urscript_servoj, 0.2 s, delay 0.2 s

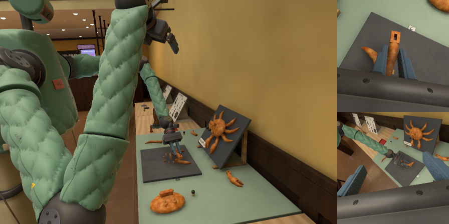R joints 41 43 1 133 -83 86 20, 586 -232 1520, 36 82 -45, 79 -52 -32, 110. L joints 94 42 -140 110 -5 0 -102, 671 121 950, 20 -68 -70, -96 -27 0, 20. Torso joints 910. Camera 527 -973 1469, 9 97 -24, 99 -11 -6
servoj([0.7175, 0.7500, 0.0142, 2.3262, -1.4463, 1.5023, 0.3520]) # right
rq_move(0) # right
servoj([1.6389, 0.7349, -2.4350, 1.9225, -0.0950, -0.0017, -1.7829]) # left
rq_move(208) # left
set_torso([0.910])

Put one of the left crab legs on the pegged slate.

servoj([0.7154, 0.7477, 0.0143, 2.3258, -1.4486, 1.5040, 0.3502]) # right
servoj([1.6794, 0.9036, -2.5118, 1.9741, -0.0071, 0.0665, -1.9861]) # left
rq_move(214) # left
set_torso([0.911])
